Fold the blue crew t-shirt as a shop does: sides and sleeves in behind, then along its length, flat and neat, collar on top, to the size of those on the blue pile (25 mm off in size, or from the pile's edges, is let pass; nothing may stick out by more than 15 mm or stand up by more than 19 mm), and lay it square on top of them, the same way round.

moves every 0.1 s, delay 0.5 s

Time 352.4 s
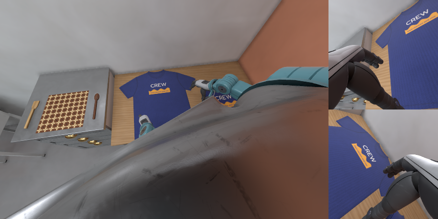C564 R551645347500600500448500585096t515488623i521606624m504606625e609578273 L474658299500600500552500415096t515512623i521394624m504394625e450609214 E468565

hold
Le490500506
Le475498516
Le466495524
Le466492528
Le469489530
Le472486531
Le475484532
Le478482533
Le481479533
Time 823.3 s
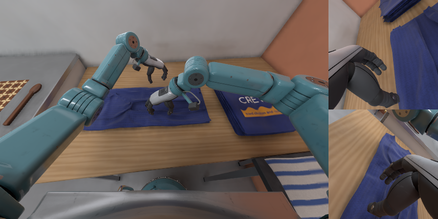C555 R495597315500600500400500510056t515511624i522583625m504583625e593553295 L490597368500600501408500460057t515489625i521417625m504418625e442567301 E500555

hold
hold
hold
hold
hold
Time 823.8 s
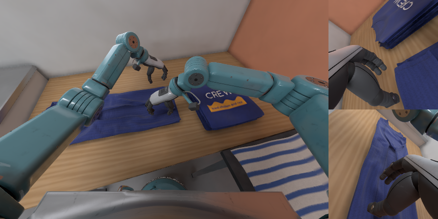C555 R495597315500600500400500509056t515511624i522583625m504583625e588553297 L490597368500600501409500460057t515489625i521417625m504417625e437566299 E500555

R503503501500498500500 L501503499500501500500
R506507501500497500500 L501507498500502500500
R508510502500495500500 L501511497500503500500
R509511502500494500500 L501512497500504500500
R510512502500493500500 L502513496500504500500
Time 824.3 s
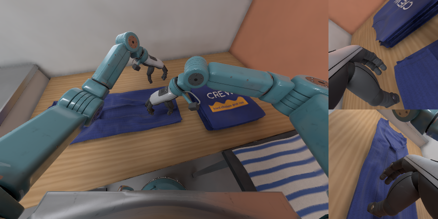C555 R495597315500600500400500509056t515511624i522583625m504583625e588553297 L490597368500600501408500460057t515489625i521417625m504417625e437567299 E500555

R511513502500493500500 L502514496499504500500
R510514502500494500500 L501515497499503500500
R508515501500496500500 L501515498
R505515501500498500500 L501515499
R503514501 L500513499
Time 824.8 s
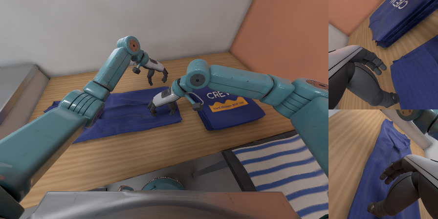C555 R498601316500600500400500501056t515511624i522583625m504583625e590556295 L490602367500600501407500464057t515489625i521417625m504417625e437569298 E500555

R502513501 L500511500
R501510500 L499509500
R501506500 L500505500
L500502500
Li500501500
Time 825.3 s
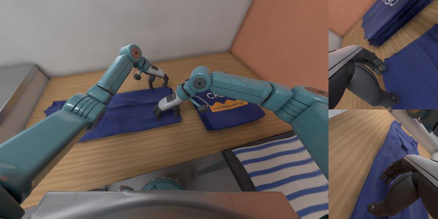C555 R502609316500600500400500494056t515511624i522583625m504583625e592560293 L491610366500600500405500468057t515489625i521417625m504417625e438571297 E500555

hold
hold
hold
L499500499i500500501
hold
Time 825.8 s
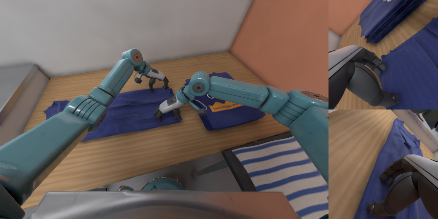C555 R503612317500600500400500494056t515511624i522583625m504583625e592561292 L491613366500600500405500467056t515489625i521418625m504417625e439572297 E500555

hold
Li500501500
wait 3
R500501500 L500501500i500499500
R500503500 L500502500
R500504500 L500503500
R500503500 L500503500
R500503500 L500504500
R500503500 L500504500
R500503500 L500504500
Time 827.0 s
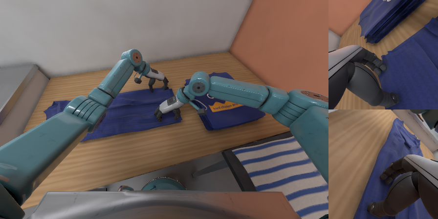C555 R503613317500600500400500494056t515511624i522583625m504583625e592561292 L491613366500600500405500467056t515489625i521418626m504417625e438572296 E500555

R500500500 L500500500i500500499
Ri499500500
hold
Lt500499499
hold
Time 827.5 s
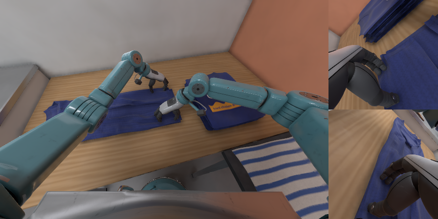C555 R503614317500600500400500494056t515511624i522583625m504582625e592562292 L491614366500600500405500467056t515489625i521418626m504418625e439573296 E500555

Ri500499501
Rt501500500 L499501500t500499500
R499501500
Li500500501
L500502500
R500501500 Lt500500501
Rm499501501
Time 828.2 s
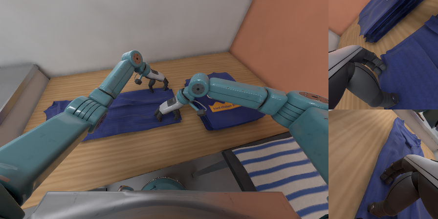C555 R503614317500600500400500494056t515511624i521582626m504582625e592562292 L491614366500600500405500467056t515489624i521418625m504418625e438573296 E500555

hold
Ri501501499
Rm500501500
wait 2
Rt499500500
R500501500 L499502502
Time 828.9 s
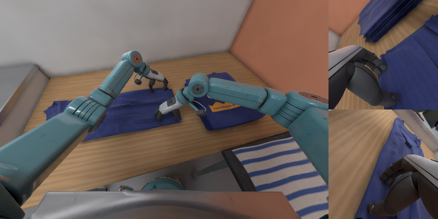C555 R503614317500600500400500494056t515511624i521582626m504582626e592562292 L490614366500600500405500467056t515488625i521418626m504418625e438573296 E500555

L499502503i500500499
L499502504
Ri499500501m501501500 L499502504t499500499
R500502500 L498502505
Rt500500501 L498501505
R500501500 L499501505
L500502504i499500501
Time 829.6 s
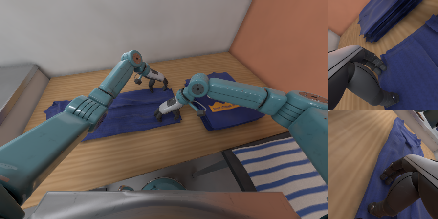C555 R503614317500600500400500494056t515511624i522582625m504582625e592562292 L490614366500600500405500467056t516488625i521418625m504418625e439572297 E500555

Rt501500500m500501500 L499502504t498500500
Rt501498499 L499501505
Rt501504499i500497499m500498500 L499502505
Rt501510499i500493499m500495500 L499502505
Ri500492499m500495499 L498501504t497500501i501500500
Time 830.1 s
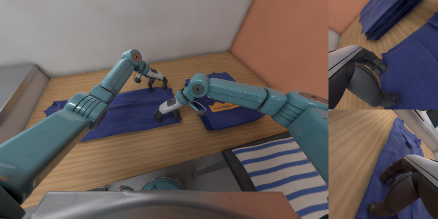C555 R503614317500600500400500494056t515511625i521582626m504582625e592562292 L490614369500600500405500467056t516489624i521418625m504418625e441569298 E500555

Rm500495500 L498502505
Rm500496500 L499502505
Rt500501500m500496500 L499502505
R500502501t500499500 Lt496499500
Rm500498500 Lt498498499i500501499
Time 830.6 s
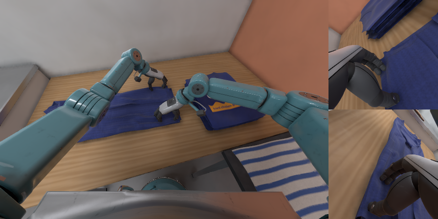C555 R503614317500600500400500494047t515517624i521578625m504580625e592562292 L489614371500600500406500467056t516489624i520418626m504418625e442566299 E500555

R500501500 L499502501t499494499i500504499m501502500
Lt499488499i499507500m501504500
Rt500499500 Lt499491500m500504500
Lt499494500i500503500m500504500
Li500502500m500504500
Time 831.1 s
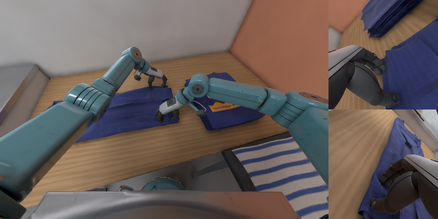C555 R503614317500600500400500494039t516520624i520574625m504574625e592562292 L489614372500600499406500467057t516489625i521418626m504418625e444563300 E500555

hold
Ri501500501 Lt498498500
Lm500501500
Rt500499500i500501500m500500501 L500500500
R501497500500499500500t500496500i500504500m500504500 L500496500t498501500i500497500m500497500
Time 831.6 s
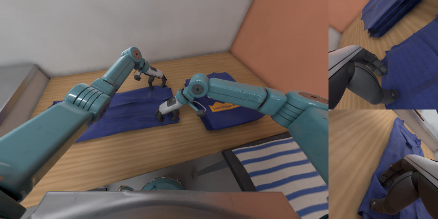C555 R503614317500600500400500494040t515519624i520574625m504574625e592562292 L489614372500600500405500467044t517483624i521425625m504422625e444563300 E500555

R501494500t500492500i500508500m500508500 L500493500501501500500t499506500i500492500m500493500
R500491501500499500500t500491500i500509500m500509500 L501489500t499508500i500491500m500491500
R500489501500499500500i500507500 L502487498500501500500
R500488501m500503500 L502486498500501499500
R500488501500499500500 L504488498500502499500
R501489502500498500500 L506490497t500501500
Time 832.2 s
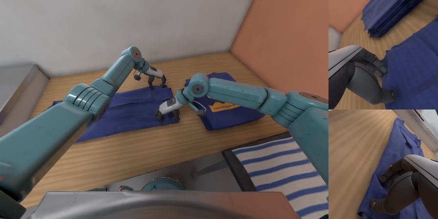C555 R503613316500600500400500493044t515517624i521576625m504576625e592562292 L489613372500600500405500467044t516483625i521424625m504423625e443564300 E500555

R503490503500498500500 L509491495500502500500
R505492504500498500500 L512495494500503500500
R507494506500497500500 L514497493500503500500
R509496507500496500500 L515498493500503500500
R510498508500496500500 L515499492500503500500e504500501
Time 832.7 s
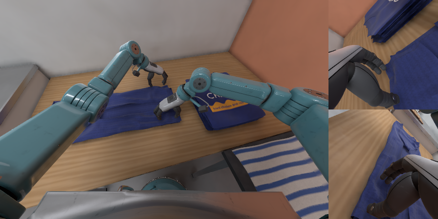C555 R503608317500600500400500491060t515509624i521584625m504584625e592559293 L490607371500600500405501470059t515490625i521416625m504416625e442563300 E500555

R510499508500497500500 L515500493500503500500e502498501
R509500507500497500500 L514499493500503500500e503498501
R508500507500497500500 L512499494e504499500
R508500506 L511500494500502500500e503499500
R507500506500498500500 L510500495500502500500e502498501
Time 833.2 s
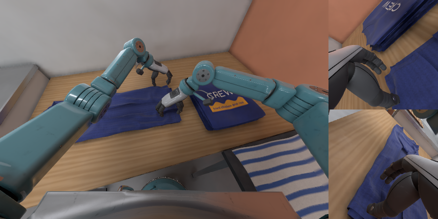C555 R506604320500600500401500485060t515509624i521584625m504584625e593557293 L497604368500600501403500475060t515491625i521416625m504416625e445564300 E500555

R505500505 L508500496
R503500503500499500500
hold
hold
R500503499 L500503500
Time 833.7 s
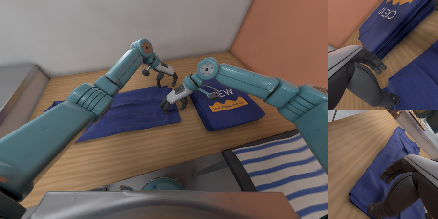C555 R511604323500600500402500481060t515509624i521584625m504584625e594557293 L503604364500600501402500479060t515491625i521416625m504416625e446563300 E500555

R500507499 L500507501499501500500
R501511499 L500511501e500497501
R501513499 L499512501e498499501
R501513500 L498513502e499500500
R501512500 L500512501e502500499
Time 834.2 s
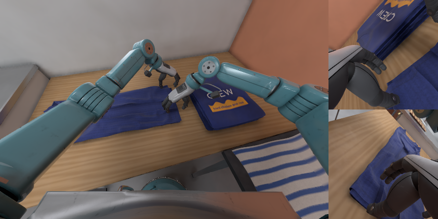C555 R512604324500600500402500479060t515509624i521584625m504584625e594557293 L505604364500600501402500480060t515491625i521416625m504416625e446563300 E500555

R501511499 L500511501e502499499
R501509499 L500509501e502499500
R500505500 L500505501e501499500
L500502500
hold
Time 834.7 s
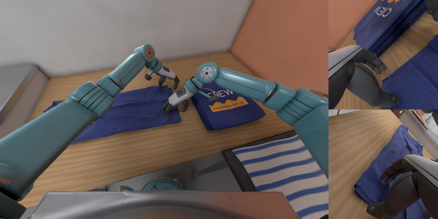C555 R513610324500600500402500479060t515509624i521584625m504584625e594560292 L505610364500600500402500480060t515491625i521416625m504416625e447562300 E500555

hold
hold
R500501500 L500501500
R500502500 L500503500
R500503500 L500503500
R500503500 L500503500e499497501
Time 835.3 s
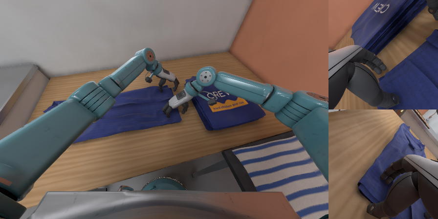C555 R513613324500600500402500479060t515509624i521584625m504584625e594561291 L505613364500600500402500480060t515491625i521416625m504416625e447562300 E500555

R500503500 L500503500e498496501
R500504500 L499503500e499498501
R500504500 L500504500e499499500
R500500500m500501500 L500500500t501500500
hold
hold
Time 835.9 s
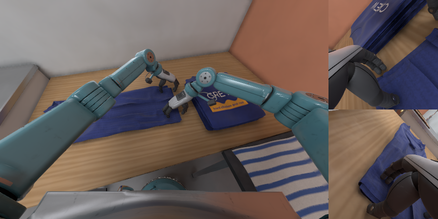C555 R513614324500600500402500479060t515509624i521584625m504584625e594562291 L505614365500600500402500480060t515491625i521416625m504416625e447561301 E500555

Rt500500501m500501501 L500501500
hold
hold
Ri501500500m499501500
R500502500
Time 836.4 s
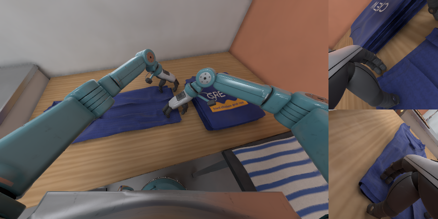C555 R513614324499600500402499479060t515509624i521584625m504584625e594562291 L505614365500600500402500480060t515491624i521416625m504416625e447561301 E500555

L500502500t501500500
R500503500 L500503500
Rm500502501 L500504500
R501503500500500499500
hold
Ri500501501 Lt502500500
R500504500 L499504500
hold
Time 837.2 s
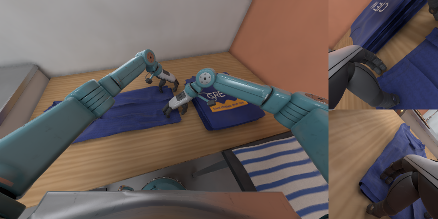C555 R513614324499600500402499479060t515509625i521584625m504584625e594562291 L505614365500600500402500481060t515491624i521416625m504416625e447561301 E500555

Lt502499500
Ri500501500
Ri500501499
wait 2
R500503500t500499500i500499500m500501501 Lt502498500i500501500
Rt500504499i500495500m500495500 Lt501494500i500505500m500505500
Rt500504500i500495500
Rt500504500i500495500m500495500 Li500505500m500505500
R502503501t500505500i500495500m500495500 Lt500494500i500505500m500505500
Ri500495500m500495500 Li500505500m500505500
Rt500504500i500495500m500495500 Li500505500m500505500
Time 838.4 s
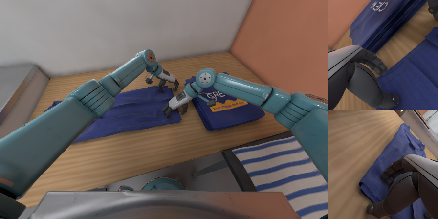C555 R513614324499600500402499479060t515509625i521584625m504583625e594562291 L505615365499600500402499481059t515490624i521417625m504416625e447560301 E500555

R501504501t500504500i500495500m500495500 Lt501495500i500505500m500505500
Rt500504500i500495500m500495500 Lt501494500i500505500m500505500
Rt500504500m500496500 L501505501i500505500m500505500
Rt500504500i500495500m500496500 Li500505500m500505500
Rt499504500m500496500 L501504500t500499500i500505500m500505500
